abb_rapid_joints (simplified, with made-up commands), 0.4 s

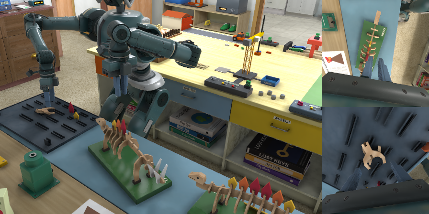R joints 97 19 -108 100 -91 65 116, 442 -7 63, 10 13 -99, -57 -80 -17, 80. L joints 137 81 -112 96 -80 113 -76, 370 478 278, 0 0 -100, -100 2 0, 15. Torso joints 309. Base. Camera 906 1267 745, -59 -64 -49, -75 67 3
T_ROB_R: MoveAbsJ [96.8,19.3,-108.2,100.1,-90.9,64.7,116.3], v10, fine, tool0;
T_ROB_R: g_MoveTo 79.5;
T_ROB_L: MoveAbsJ [136.8,81.3,-112.3,96.3,-80.5,113.0,-75.8], v10, fine, tool0;
T_ROB_L: g_MoveTo 15.4;
Set_torso [308.6];
Set_base [0.0,0.0,0.0];

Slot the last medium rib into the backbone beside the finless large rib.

T_ROB_R: MoveAbsJ [96.3,18.8,-108.3,99.5,-91.3,64.4,117.1], v20, fine, tool0;
T_ROB_L: MoveAbsJ [136.8,81.2,-112.3,96.2,-80.4,113.2,-75.3], v10, fine, tool0;
Set_base [0.0,0.3,0.0];
